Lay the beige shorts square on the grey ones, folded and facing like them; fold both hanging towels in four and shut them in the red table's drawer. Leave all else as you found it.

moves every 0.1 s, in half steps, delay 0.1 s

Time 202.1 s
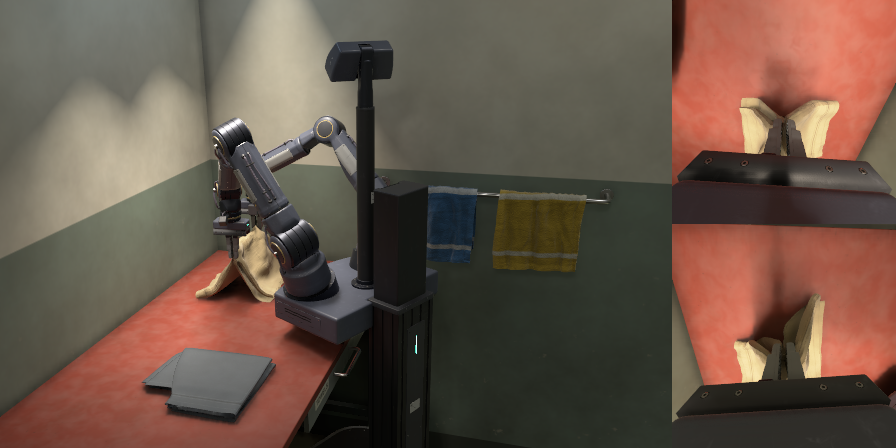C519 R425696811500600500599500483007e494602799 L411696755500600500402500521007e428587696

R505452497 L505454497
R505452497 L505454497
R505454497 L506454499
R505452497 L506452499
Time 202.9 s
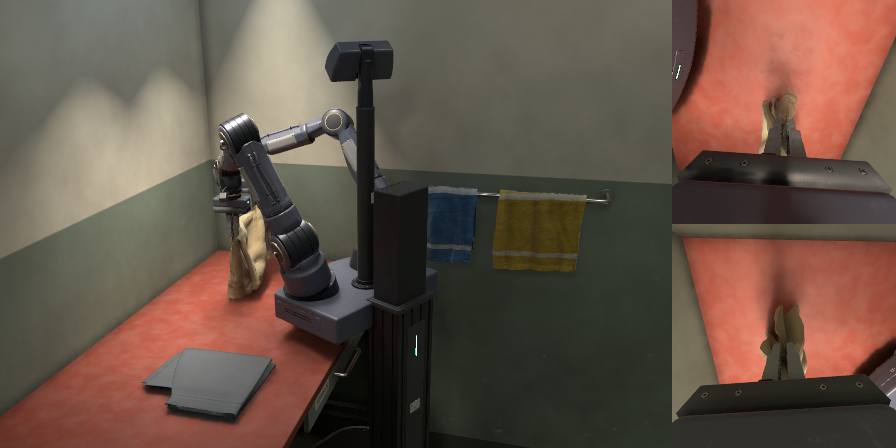C519 R426677810500600500598500481007e500596796 L413677754500600500402500521007e434583687

R505454497 L505456497
R505462497 L505462497
R503472498 L505472497
L503484498
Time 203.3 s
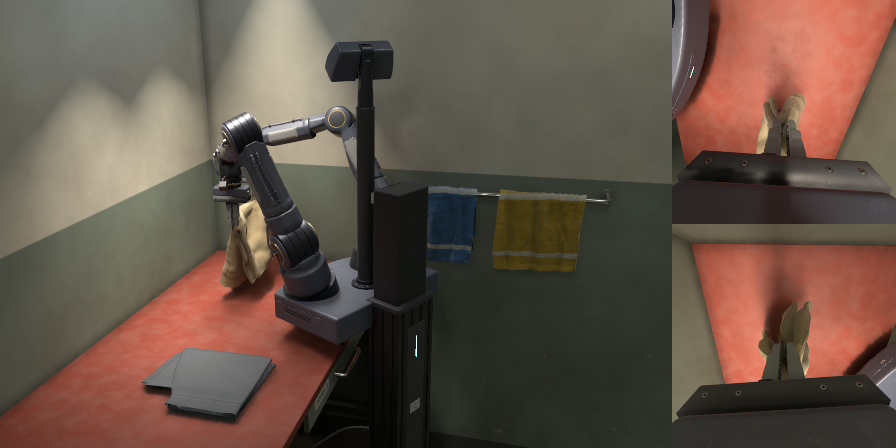C519 R427669810500600500598500481007e502594795 L414669754500600500402500521007e436582684

R502494499
hold
hold
hold
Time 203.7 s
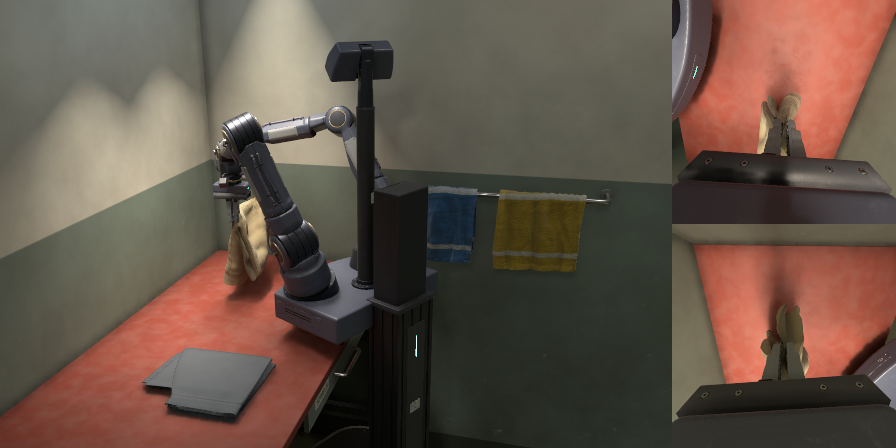C519 R427668810500600500598500481007e502594795 L414668754500600500402500521007e437582683

hold
hold
hold
hold
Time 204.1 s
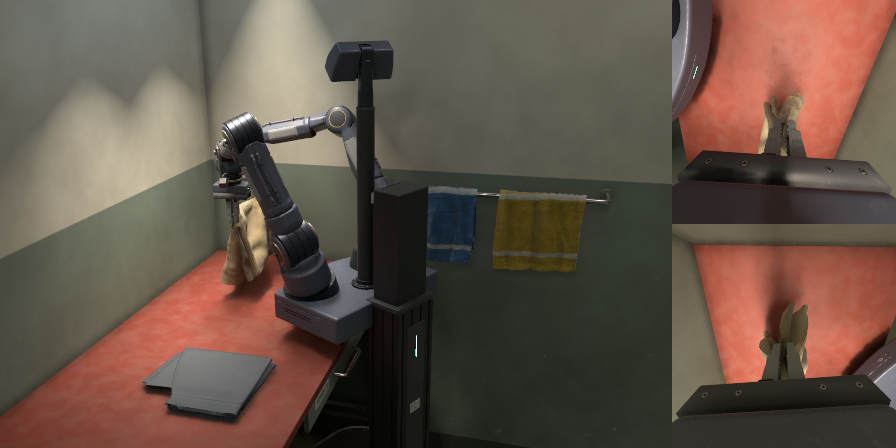C519 R427668810500600500598500481007e502594795 L414668754500600500402500521007e437582684

hold
hold
hold
hold
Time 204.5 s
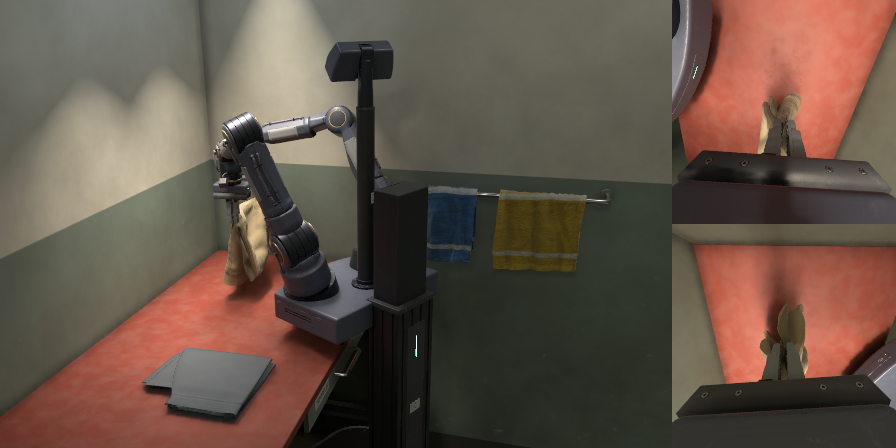C519 R427668810500600500598500481007e502594795 L414668754500600500402500521007e437582684

hold
hold
hold
hold
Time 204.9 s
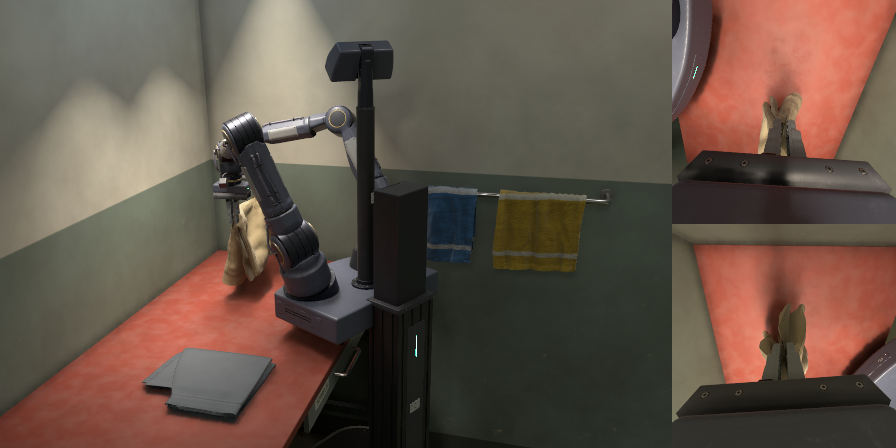C519 R427668810500600500598500481007e502594795 L414668754500600500402500521007e437582684

hold
hold
hold
hold
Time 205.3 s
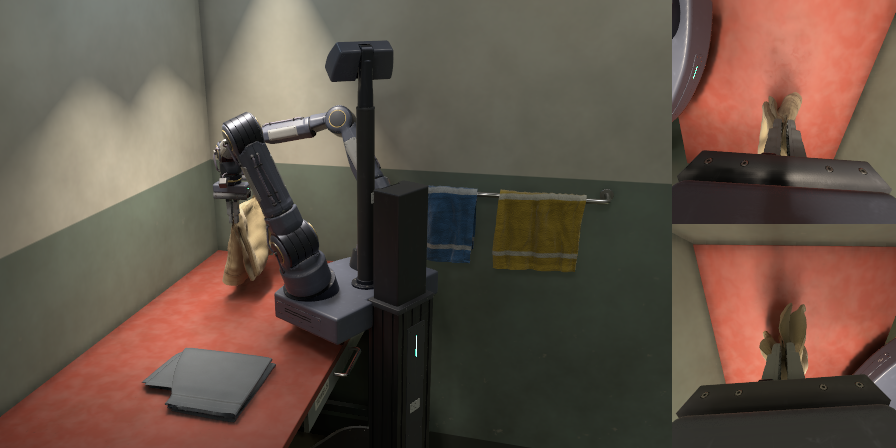C519 R427668810500600500598500481007e502594795 L414668754500600500402500521007e437582684

hold
hold
hold
hold
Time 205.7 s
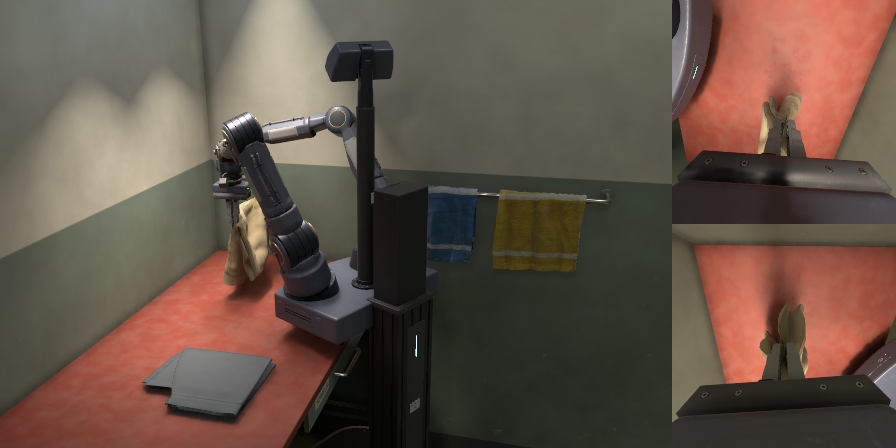C519 R427668810500600500598500481007e502594795 L414668754500600500402500521007e437582684

hold
hold
hold
hold
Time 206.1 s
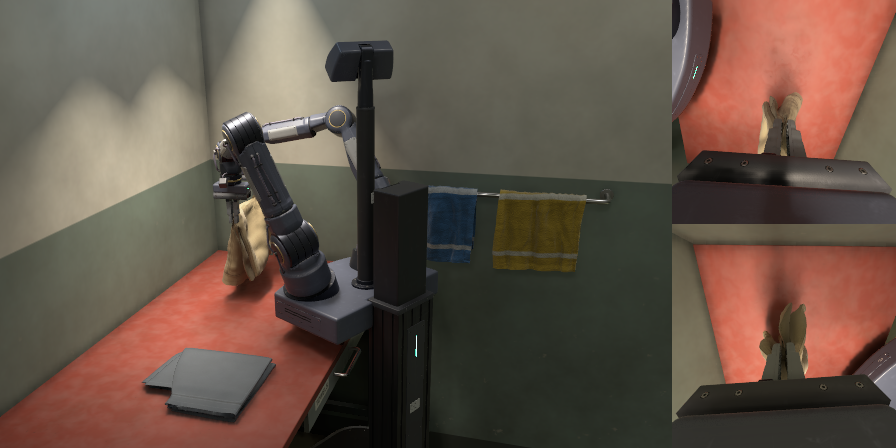C519 R427668810500600500598500481007e502594795 L414668754500600500402500521007e437582684

hold
hold
hold
hold
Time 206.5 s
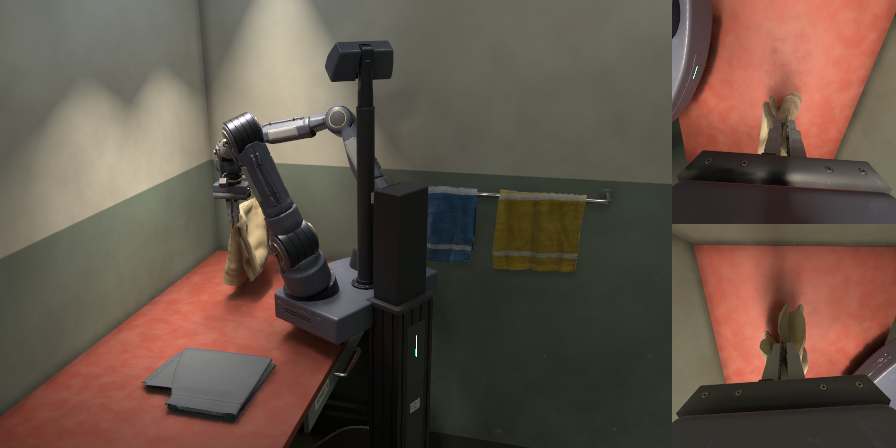C519 R427668810500600500598500481007e502594795 L414668754500600500402500521007e437582684

hold
hold
B500501501
B497504508
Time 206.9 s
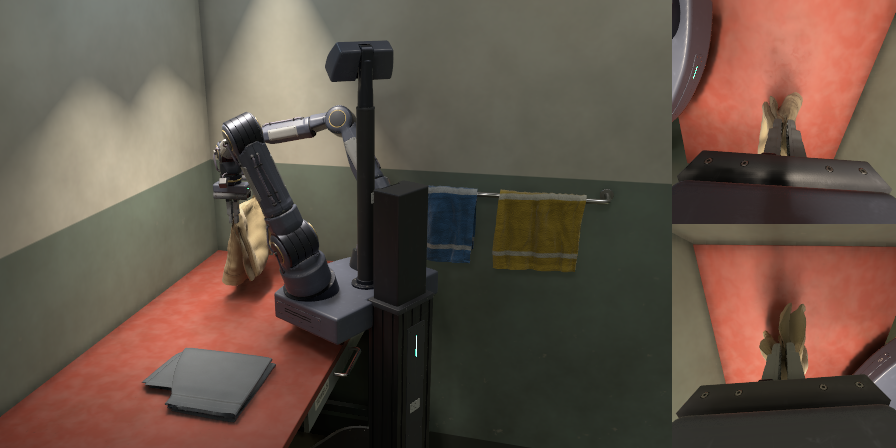C519 R427668810500600500598500481007e502594794 L414668754500600500402500521007e436582683

L502498499 B492509519
B487516531
B483521541
B478526552
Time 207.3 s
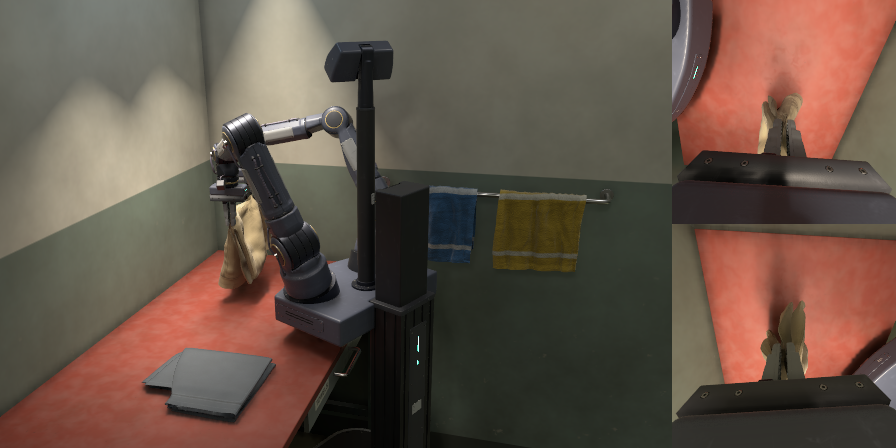C519 R420668799500600499599500488007e495594786 L411668742500600500401500514007e438582669

B474531562
B472533567
B468536574
B467537576
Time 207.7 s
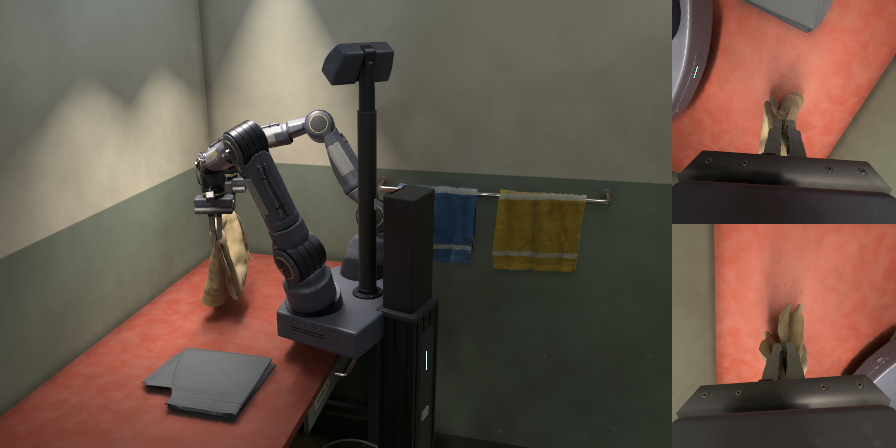C519 R404668762500600500600500506007e480594762 L406668704500600500400500495007e448582637

B466539580
B466540581
B466539578
L503498501500500500495 B468536574
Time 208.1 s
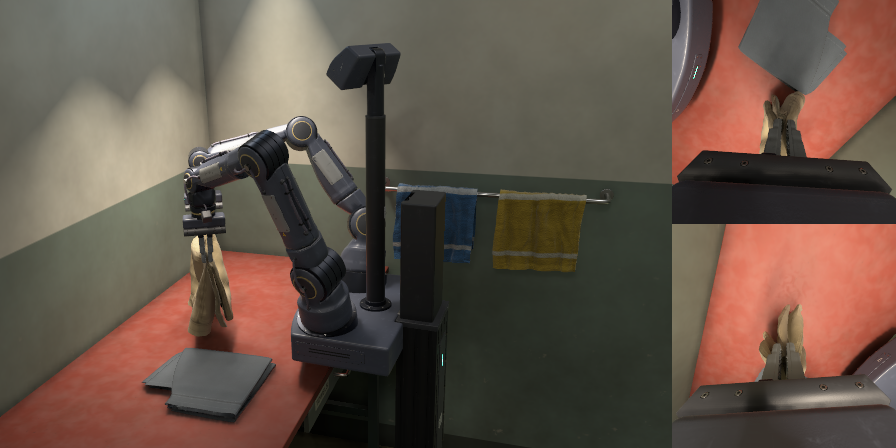C519 R395668713500600500596500529007e469594730 L410668657500600500404500472007e466582601

B471533568
R503498505 B475530561
B479526552
B482521544
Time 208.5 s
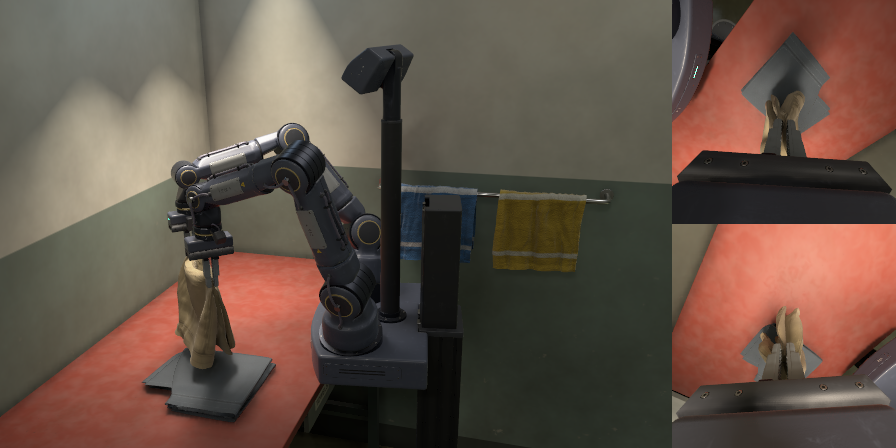C519 R397668671500600500588500547007e465594705 L422668620500600500411500454006e486582577

B487516531
B492510520
B496505509
hold
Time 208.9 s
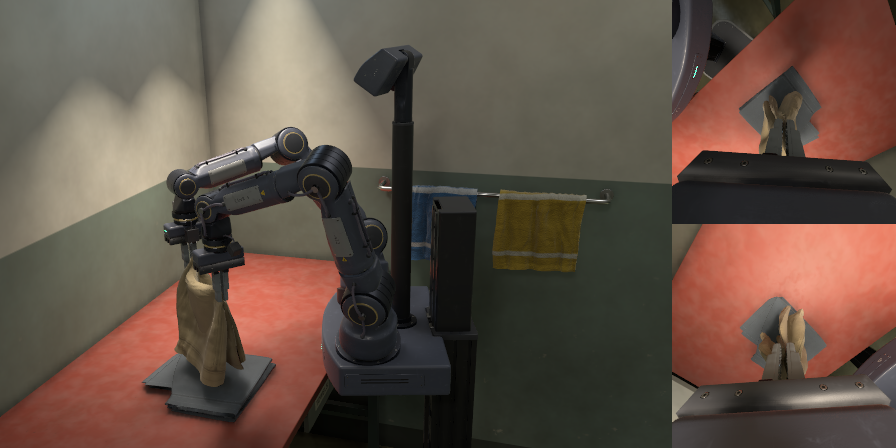C519 R400668654500600500584500555007e465594695 L430668604500600500415500447005e495582570

hold
hold
hold
R503498501
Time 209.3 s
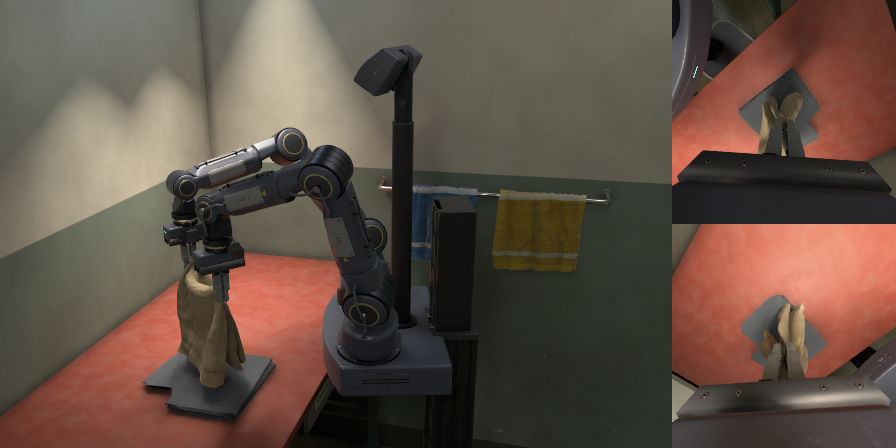C519 R400668654500600500584500555007e465594695 L430668605500600500415500447005e495582570

hold
hold
hold
hold
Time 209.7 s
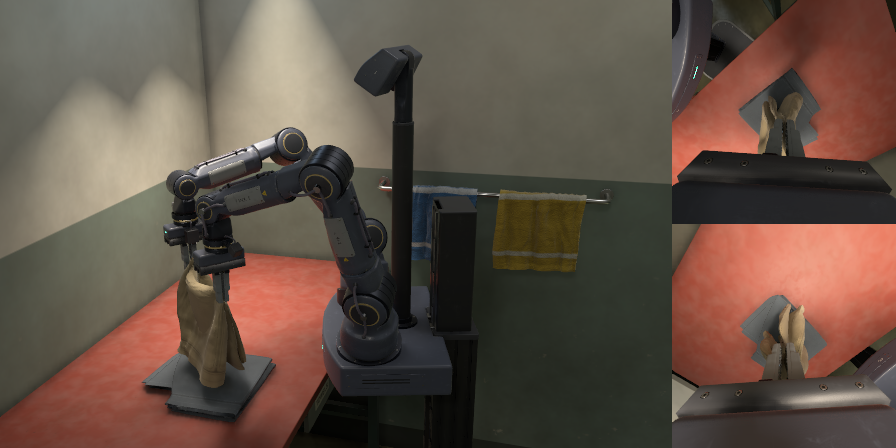C519 R400668654500600500584500555007e465594695 L430668605500600500415500447005e495582570

hold
hold
hold
hold
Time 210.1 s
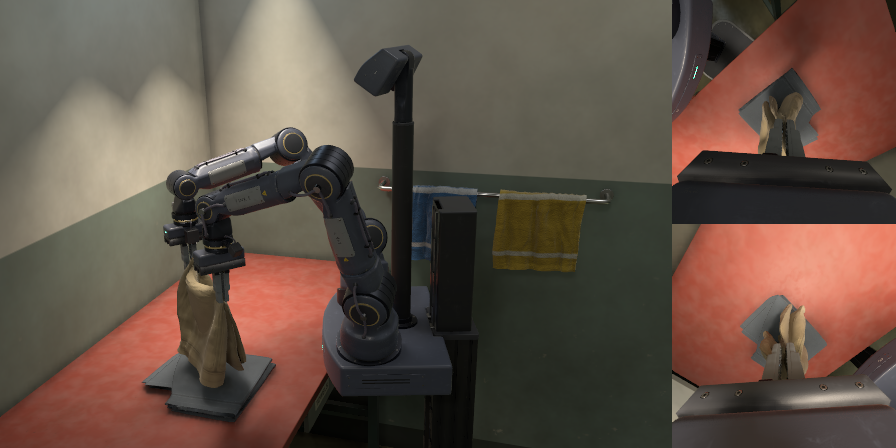C519 R400668654500600500584500555007e465594695 L430668605500600500415500447005e495582570

hold
hold
hold
hold
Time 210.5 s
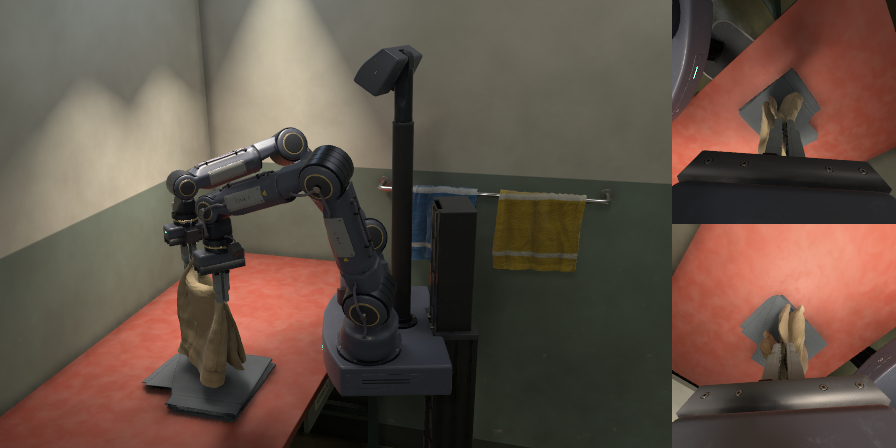C519 R400668654500600500584500555007e465594695 L430668605500600500415500447005e495582570

hold
R497498490498496501500 L504498495498496501500
R488498477497490502500 L507498491497490502500
R480498463493484504500 L508498486493482504500
R473498455491480505500 L508498481491478505500
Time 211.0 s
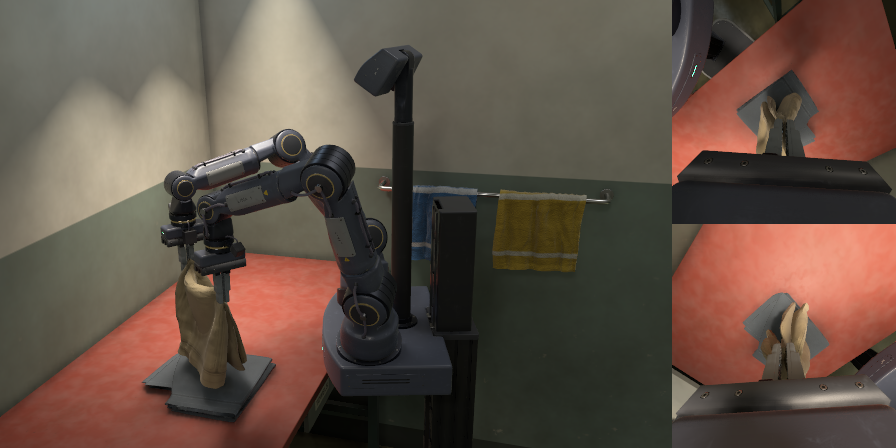C519 R397668649499600497580503560007e463596693 L431668603499600497419497441005e496582570

R471498452490478506500 L508498479491478505500
R472498449490476506500 L508498479489478504500
R474498448490476506500 L507498480489476504500
R474498448490478506500 L507498480490476506500
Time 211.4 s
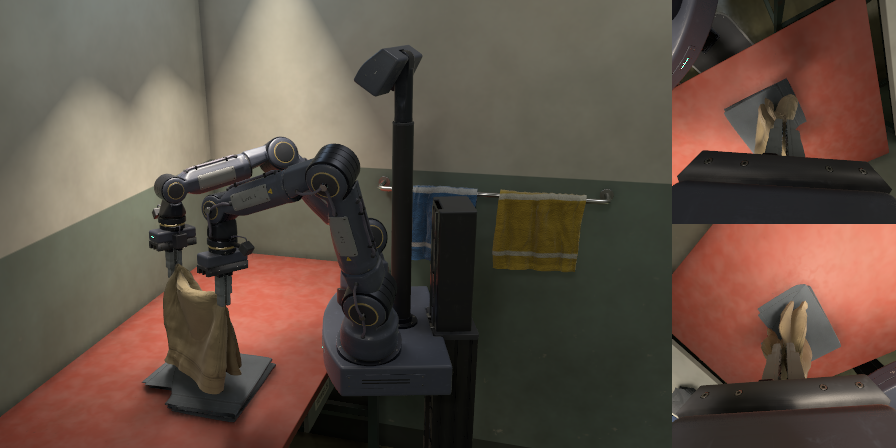C519 R391668639496599490568510572007e457601689 L432668598496599489431490429004e498581570

R476498449490478506500 L505498481491476505500
R478498448490478506500 L506498483491476505500
R478498448490478506500 L503498482490478506500
R478498448491480508500 L501500483489480509500
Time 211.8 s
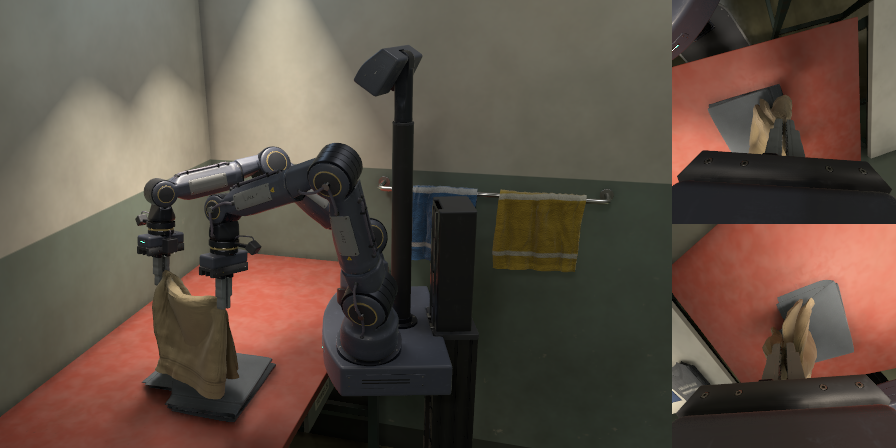C519 R385668627495598482555518581007e453607684 L432668594495598482444482419004e500581570

R477498446489478509500 L501500483489480509500
R479500445490480511500 L501500483489480509500
R480502447490480511500 L501500483489478509500
R481502444487478510500 L500502484490478511500
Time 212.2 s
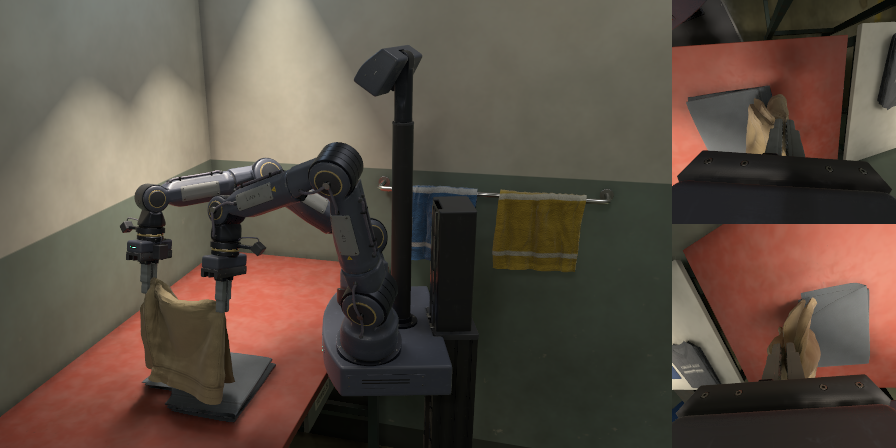C519 R380669615491596474541527587007e449613677 L432668590492596473459472413004e500581570

R482502446487478510500 L499502487490480511500
R483502445489480509500 L499502487489480509500
R488500456491484508500 L500502488491482508500
R491500470494488506500 L499500491494488506500
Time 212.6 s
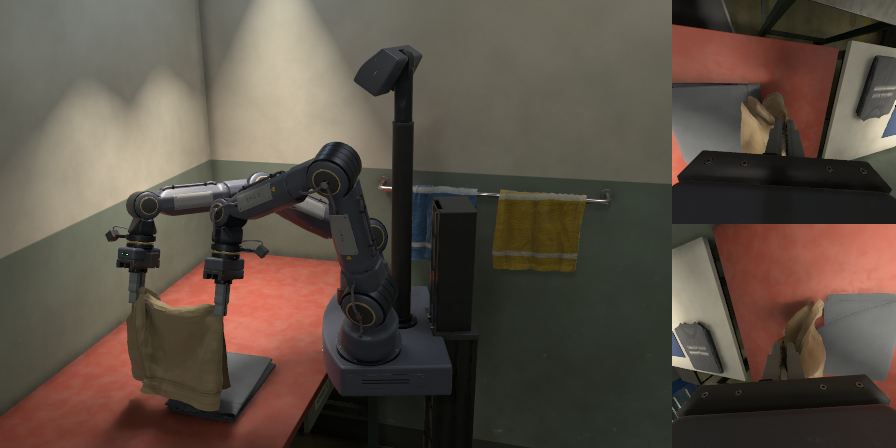C519 R376669604490593466526536590007e446621670 L431669587490593465473464411004e499581572

R496498486
L501498502498498501500
R503496501498500501500
hold
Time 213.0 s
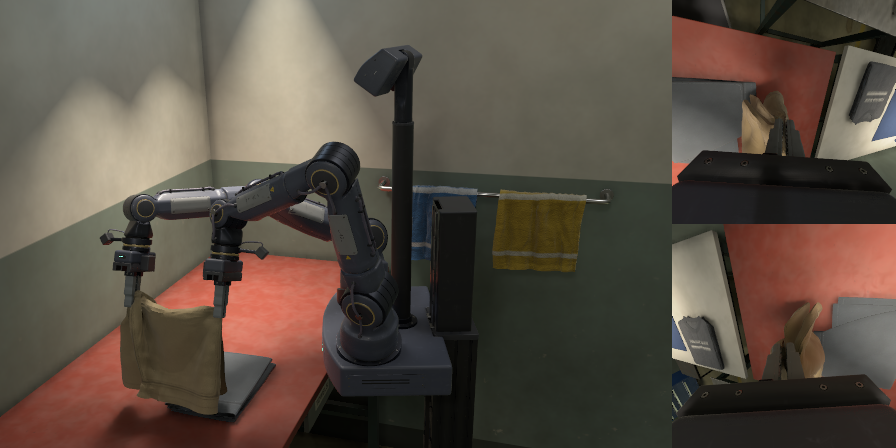C519 R375670602490593464523537590007e446623667 L431670586490593464476462410004e498581572

hold
hold
hold
R505496504 L504496502
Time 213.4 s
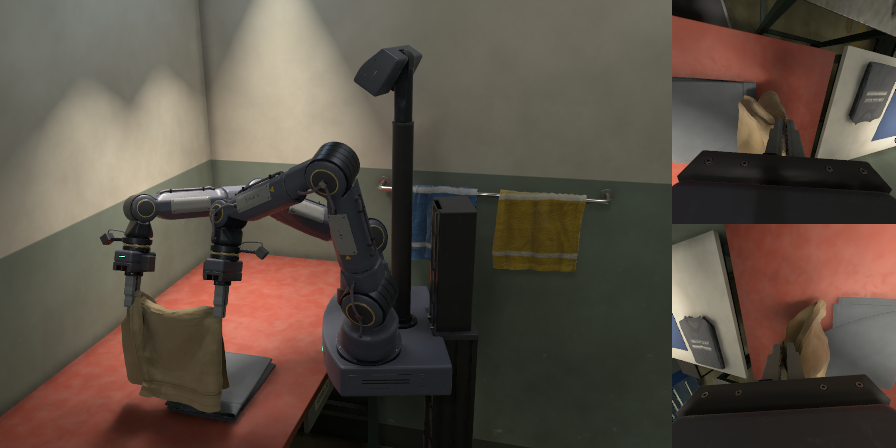C519 R375670602490593464523537590007e446623668 L431670586490593464476463410004e498581572

hold
hold
hold
hold
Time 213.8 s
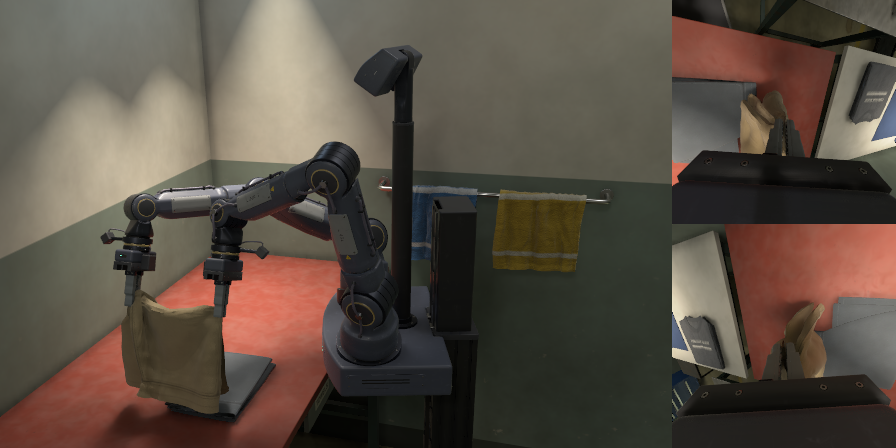C519 R376669602490593464523537590007e446623668 L431669586490593464476463410004e498581572

hold
hold
hold
hold
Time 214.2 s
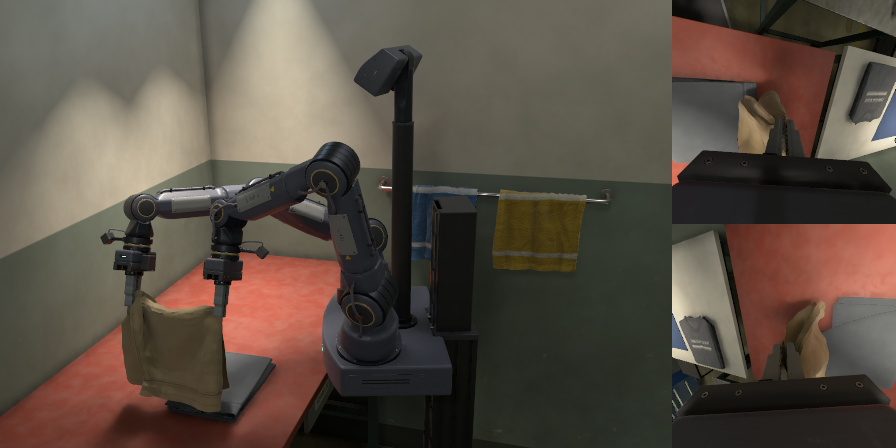C519 R376669602490593464523537590007e446623668 L431669586490593464476463410004e498581572

hold
hold
hold
hold
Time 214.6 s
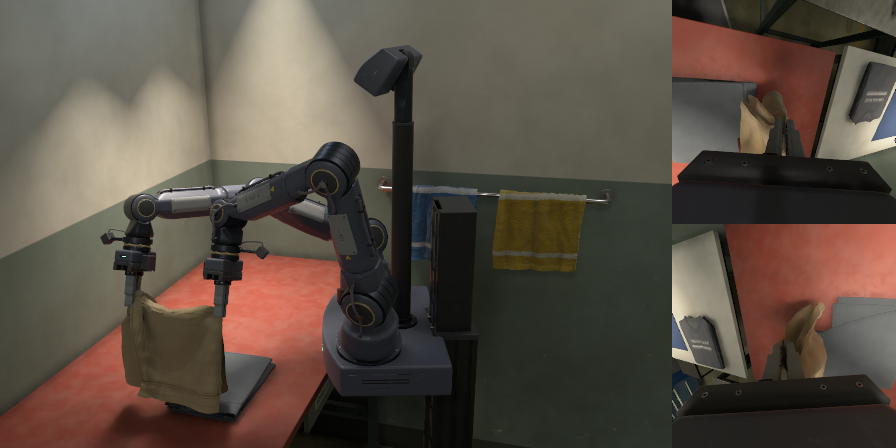C519 R376669602490593464523537590007e446623668 L431669586490593464476463410004e498581572

hold
hold
hold
hold
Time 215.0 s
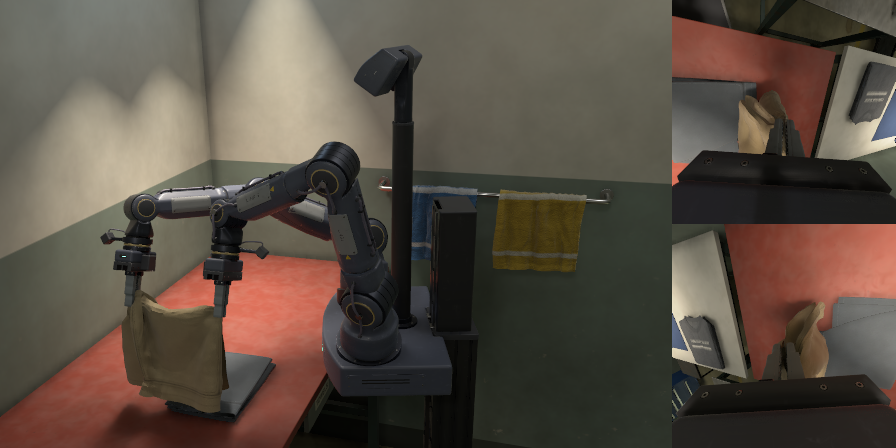C519 R376669602490593464523537590007e446623668 L431669586490593464476463410004e498581572

hold
hold
hold
hold
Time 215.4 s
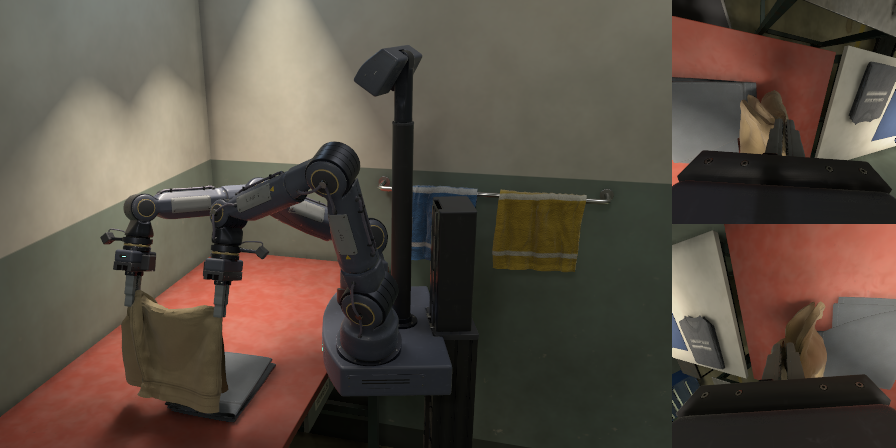C519 R376669602490593464523537590007e446623668 L431669586490593464476463410004e498581572

hold
hold
hold
hold
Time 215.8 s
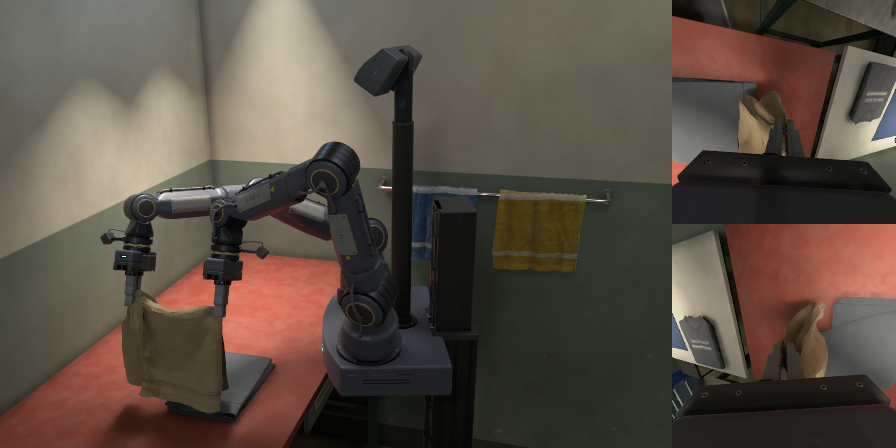C519 R376669602490593464523537590007e446623668 L431669586490593464476463410004e498581572

hold
hold
hold
hold
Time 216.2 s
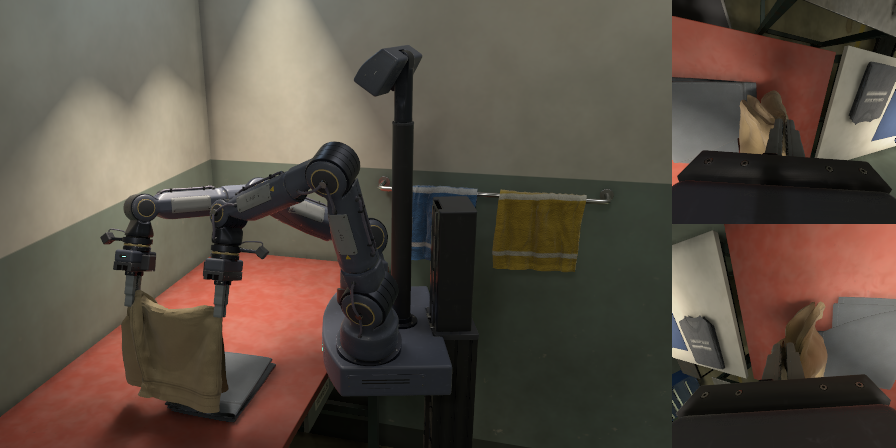C519 R376669602490593464523537590007e446623668 L431669586490593464476463410004e498581572

hold
hold
hold
hold
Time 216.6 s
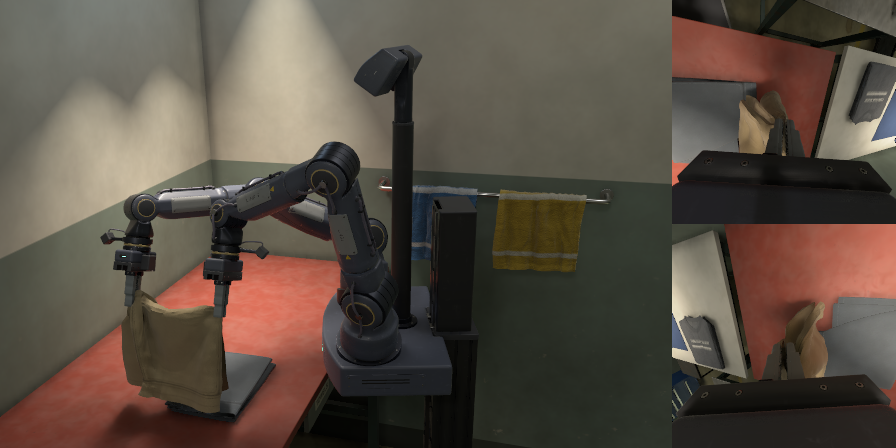C519 R376669602490593464523537590007e446623668 L431669586490593464476463410004e498581572

hold
hold
hold
hold
R504510495 L502510496
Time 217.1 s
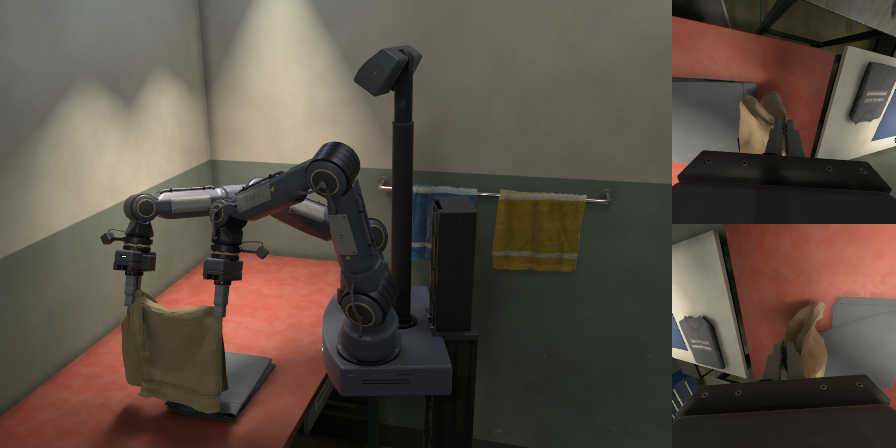C519 R376669602490593464523537590007e446623668 L431669586490593464476463410004e498581572

R503524489 L505524492
R503540486 L506538490501498502500
R504542491501498502500 L503542493
R504538500 L504540500
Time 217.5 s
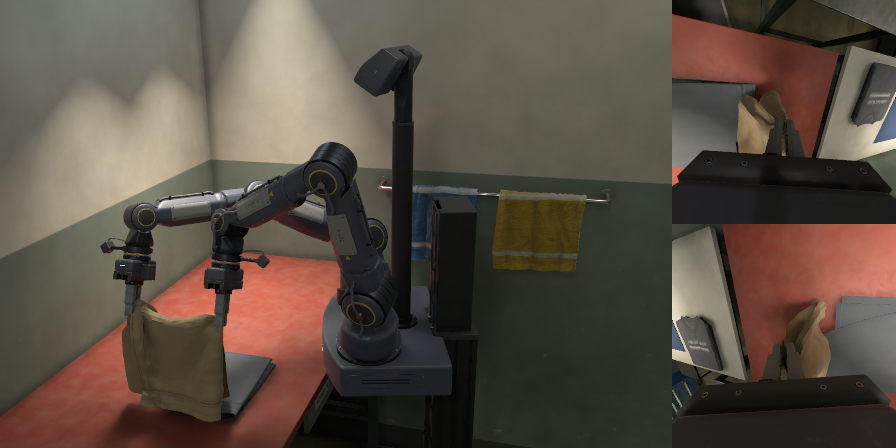C519 R376677599490593464522537590007e445625667 L431677584490593464477463410004e496581572

R506530510 L506530510498498501500
R511520531 L512520528
R514514547498500501500 L516516546
R517510555 L517512555
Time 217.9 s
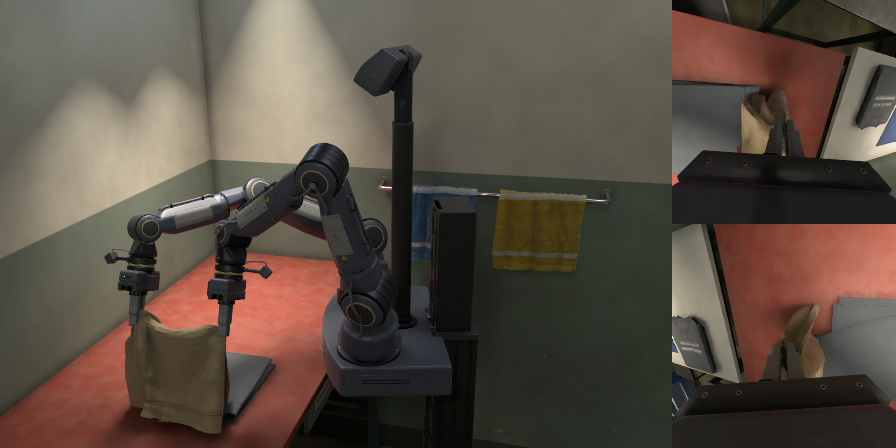C519 R377682604489593464522537590007e445621674 L433682589489593464478462410004e492582575

R518512554497500499500 L517512555
R516512551496500500500 L516512551498500501500
R515510549 L516512546497500502500
R517512548496500500500 L514512547496500500500
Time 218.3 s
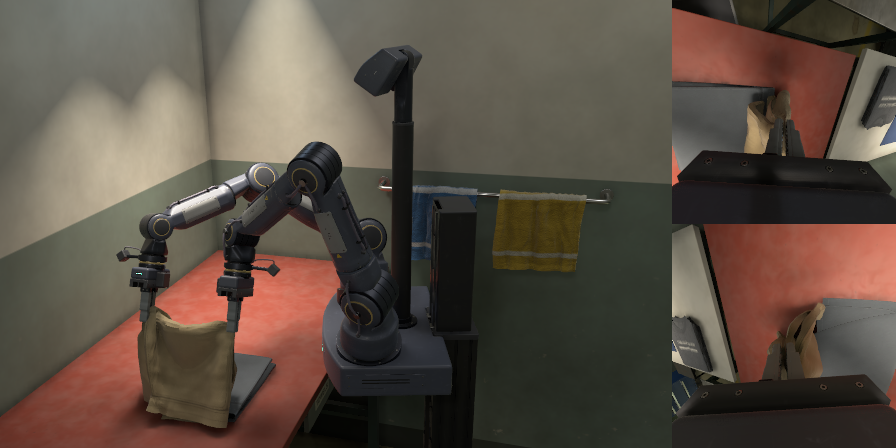C519 R380685615489592462522539589007e446615687 L436685600489592462478461411004e488582581

R517514544496500500500 L515514545496500500500
R514518543497500502500 L514520543497500502500
R513522541497498502500 L513524541497500502500
R512528539496498500500 L513528541497500502500
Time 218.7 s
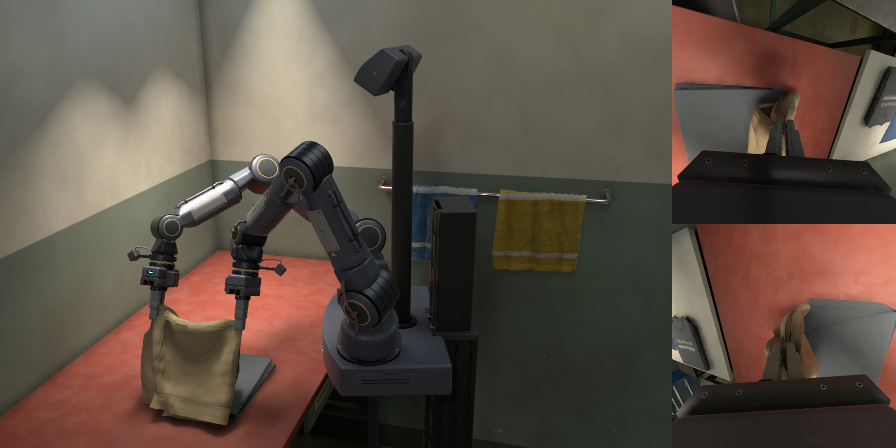C519 R383690624488591460521542588007e448613696 L439690609488591460478458412004e483583588

R512530539496500500500 L512530539497500502500
R513532537 L513530537497500502500
R513530534497500502500 L513530534496500500500
R513532534496500500500 L512534532
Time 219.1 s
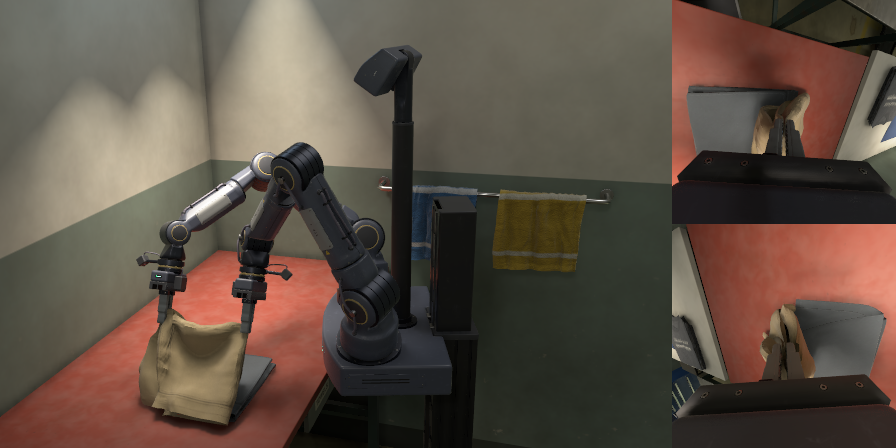C519 R385697632487589457521545587007e448613704 L441697617488589457478455413004e477586598

R511532533496500500500 L511534533497500502500
R511536533 L511536533
R512536532497500502500 L512536532497500502500
R511536531 L511536531
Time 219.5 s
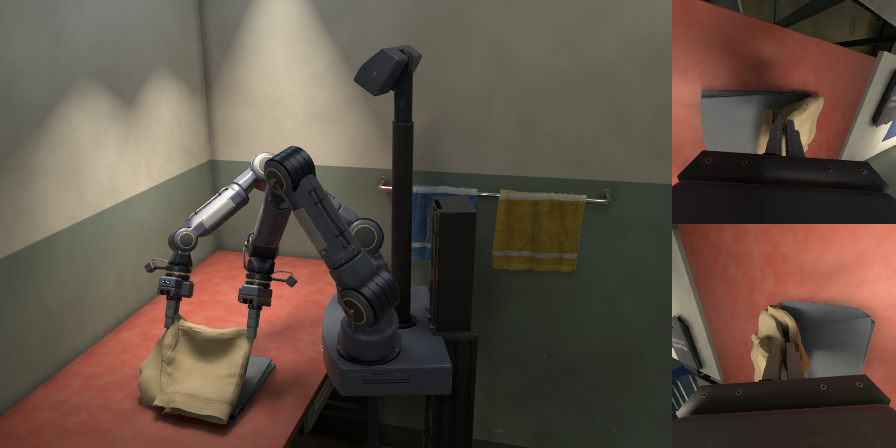C519 R387704639487588455520547586007e448615710 L443704624487588455479453414004e473590608

R510536532496500500500 L511536531497500502500
R510536532 L511536531496500500500
R512534532497500502500 L510534532
R511534531497500502500 L511536531497500502500
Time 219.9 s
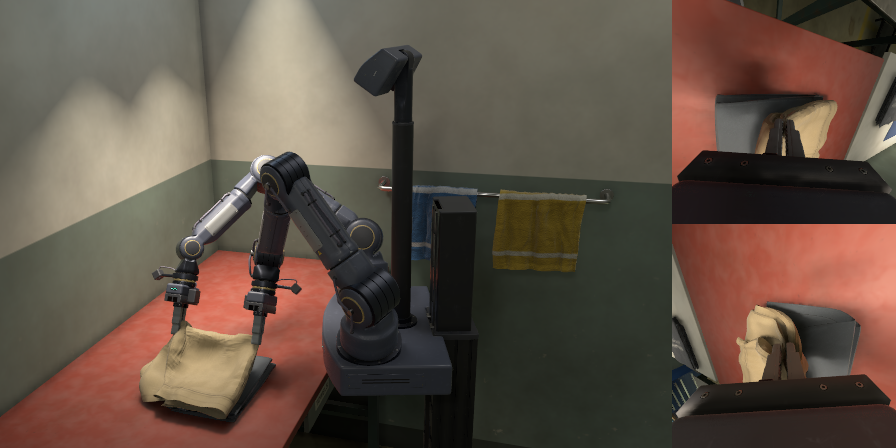C519 R389712646486587452520550585007e448619717 L445712631487587452479450416004e469596618

R513534530496500500500 L510536529
R510536529496500500500 L510536529497500502500
R509534527 L510534529
R510530524498500501500 L510528524497500502500
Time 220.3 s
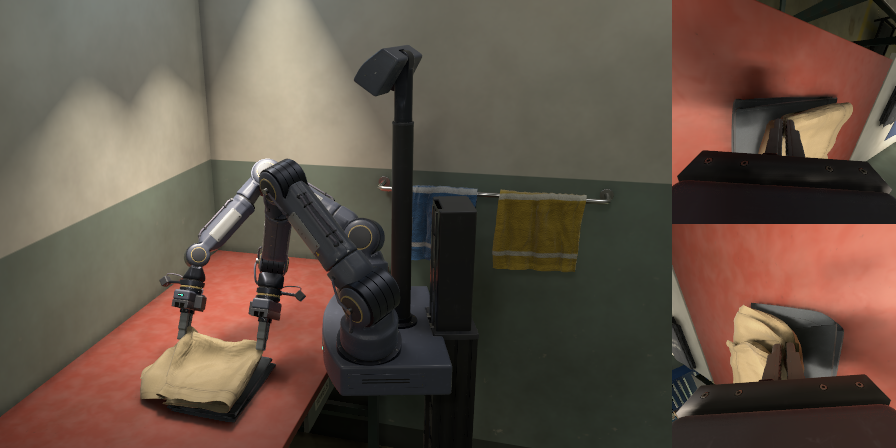C519 R391720652486585450520552583007e447624723 L447720637486585450479448417004e467603628

R508520516498500501500 L508520516
R505510509 L504510507
hold
L502498499
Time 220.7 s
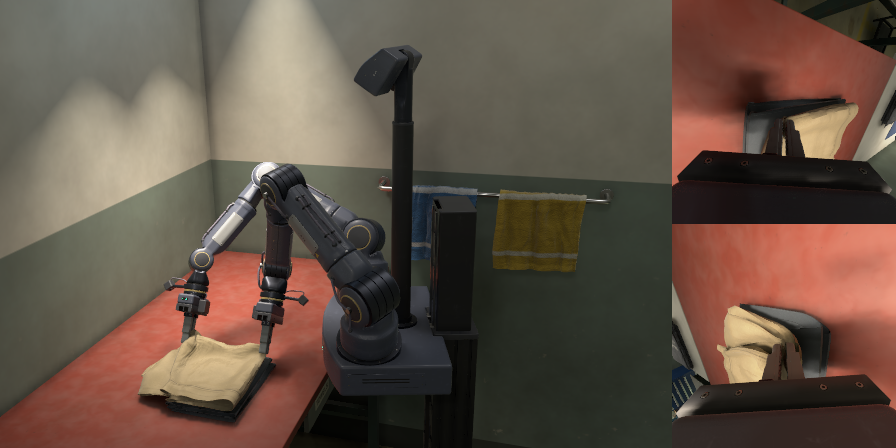C519 R392723655485585449520553583007e447626726 L447723640485585449480447418004e467605632

hold
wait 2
R501498497 L501500497
hold
hold
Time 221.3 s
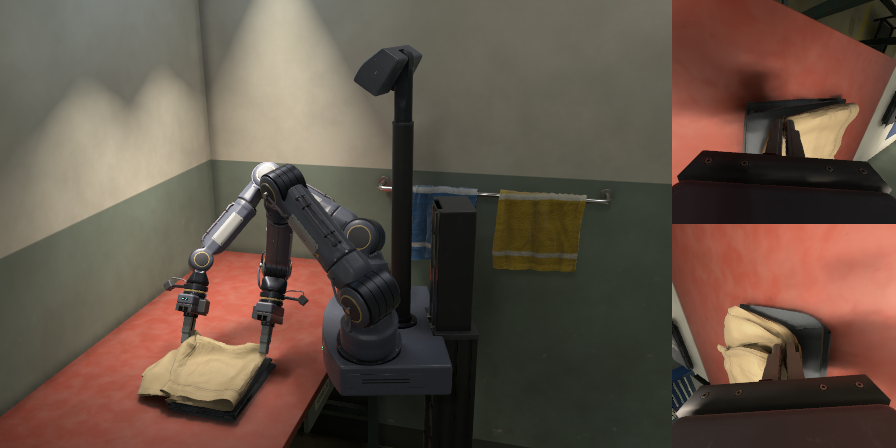C519 R391723655485585449520553583007e447626725 L447723639485585449480447418004e467605632

L501498497
R501498497
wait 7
R504500502498500501500 L504500502497500499500
R505502504497500502500 L505502504496500500500
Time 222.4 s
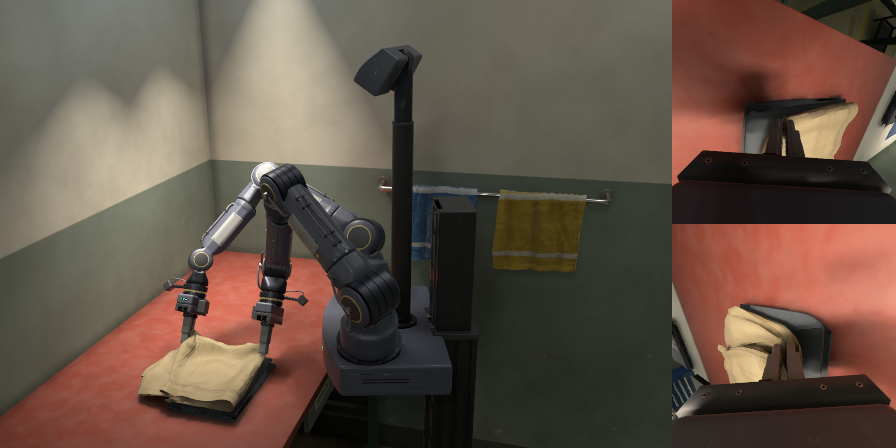C519 R391723654485585449520553583007e447626726 L447723639485585449480447418004e467606632

R506504510492500502500 L505506509492500502500
R505506513492500502500 L505506513492500502500
R504506511494500501500 L504506511494500501500
R506504506494500501500 L504504507497500502500
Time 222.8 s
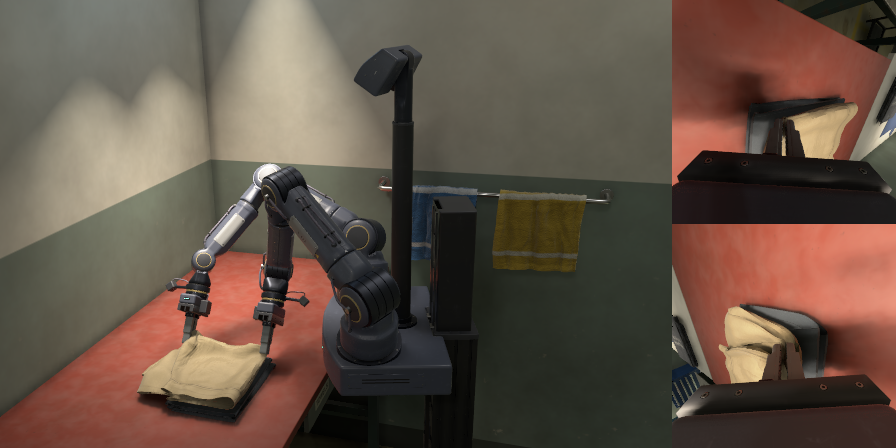C519 R392725657484582445519557580007e448630731 L448725642484582445480443421004e467609637

hold
R503498501
hold
hold
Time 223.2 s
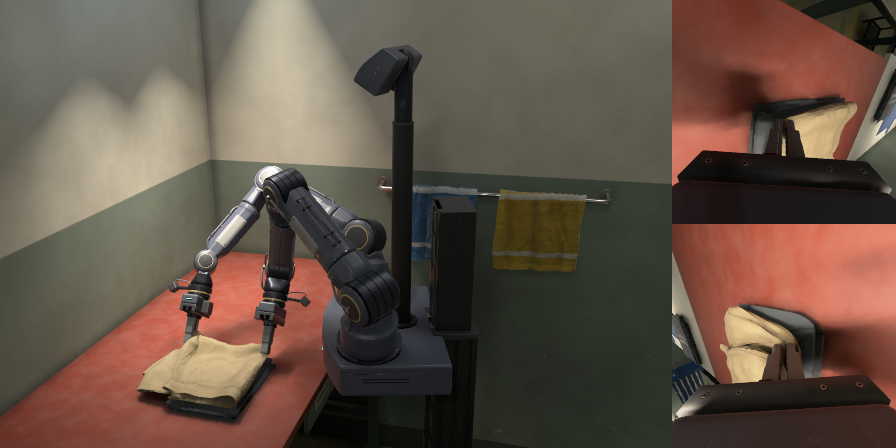C519 R392725658484581443519559579007e449631733 L448725642484581444480442421004e468609638

hold
R502498499501500502506 L502500499498500501510
L502500499498500501505
hold
R502500499502500499497
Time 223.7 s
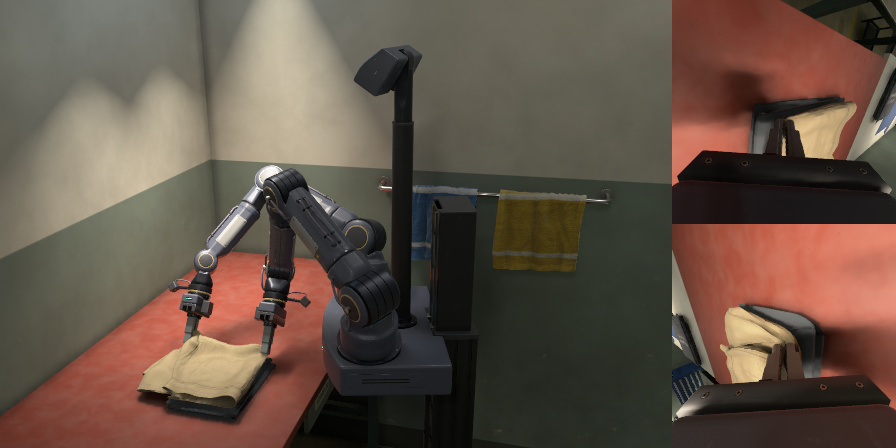C519 R392725658483581443518559579013e449631733 L448725642483581443481441422004e468610638

R502500499500500500496
R502498496500500500500
hold
hold
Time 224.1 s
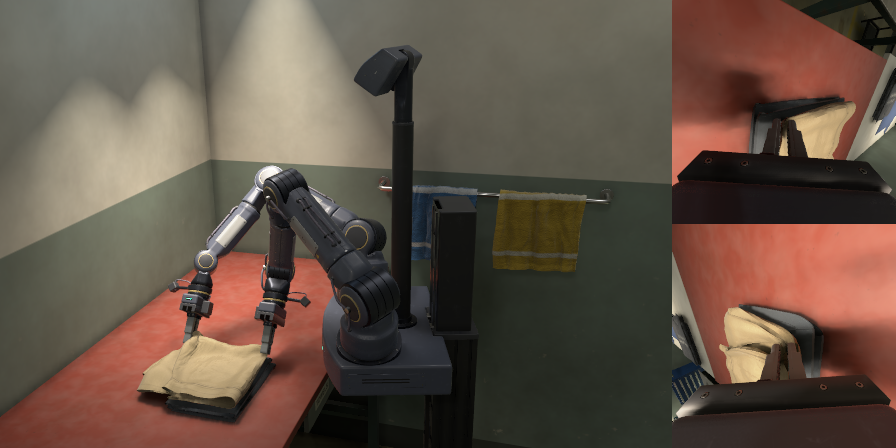C519 R392725657483581444518559579008e449630732 L448725643483581443481441422009e468610638

R502498499500500500508 L503498498500500500509
hold
hold
hold
